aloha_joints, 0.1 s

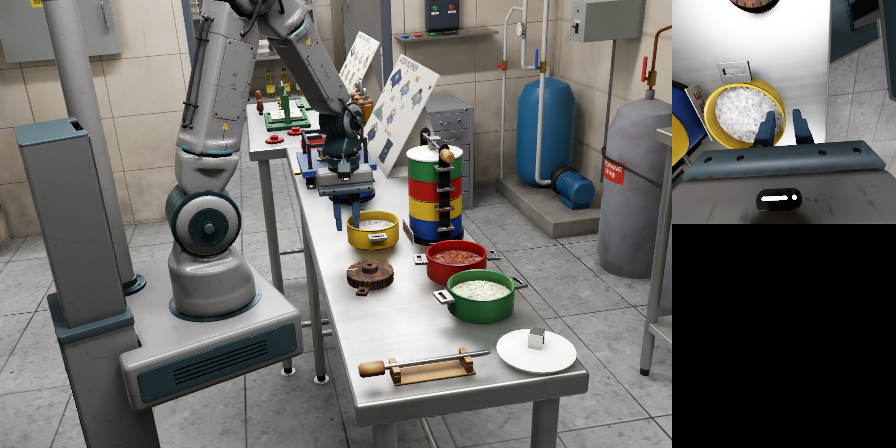R joints 8 12 26 135 -10 34 -43, 384 90 46, 0 0 -100, -93 38 0, 24. Torso joints 524. Base. Camera -201 -1028 568, 41 83 -38, 88 -47 -7
[0.138, 0.216, 0.446, 2.355, -0.166, 0.602, -0.745, 0.22, 0.524, 0.000, 0.000, 0.000]

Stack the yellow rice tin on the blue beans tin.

[0.135, 0.221, 0.444, 2.358, -0.172, 0.593, -0.740, 0.22, 0.524, 0.000, 0.000, 0.000]
